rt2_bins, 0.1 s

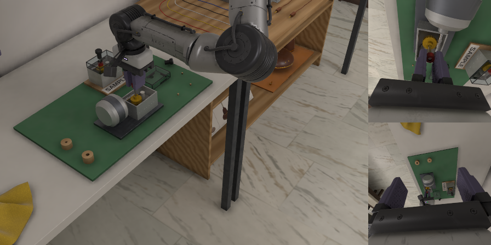R 609 1 370, 0 0 -100, 0 -100 0, 94. L 269 80 116, 0 0 -100, 0 -100 0, 14. Camera 950 783 833, -58 -46 -67, -61 79 -1

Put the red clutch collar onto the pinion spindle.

0 128 128 128 128 128 128 0 128 128 122 128 128 128 255
